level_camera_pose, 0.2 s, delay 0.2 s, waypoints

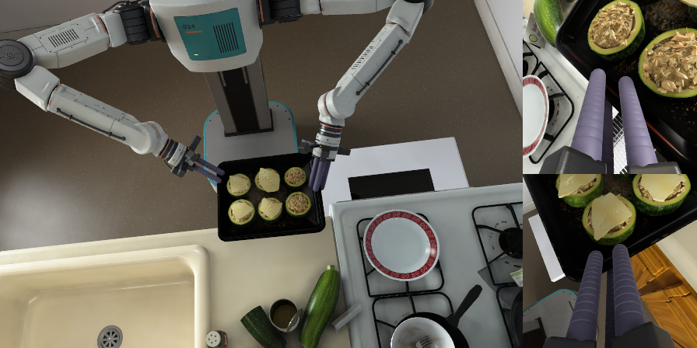R -260 1127 519, 76 58 -30, 7 -52 -85, 16. L 37 1127 475, -26 62 -74, -79 31 54, 20. Camera 2134, -10 90 42, 99 11 0
R435782380576558470507448415016 L509782369474562426421531554020

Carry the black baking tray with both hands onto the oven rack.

R447779390577557471508447416000 L519779376475561425421532552013
